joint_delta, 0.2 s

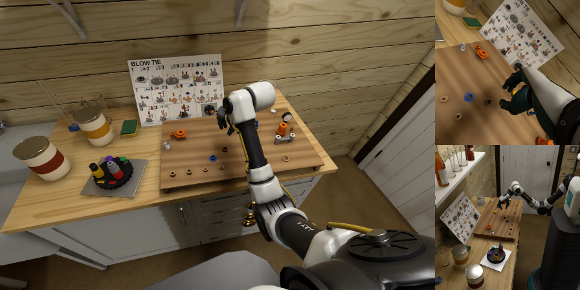R joints 28 9 108 17 -97 -3, 535 -248 1061, 2 4 -100, 98 18 2, 25, tips 15 27 124, 23 67 126, 6 67 125, -10 40 66, -21 39 60. Torso joints 447. Base. Head -21 48. Camera 67 -34 1548, 62 -24 -75, -36 -93 0

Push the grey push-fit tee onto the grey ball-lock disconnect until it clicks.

R502494498492499497501t500500500i500500499m500500500r500500500l501500500 B499470449
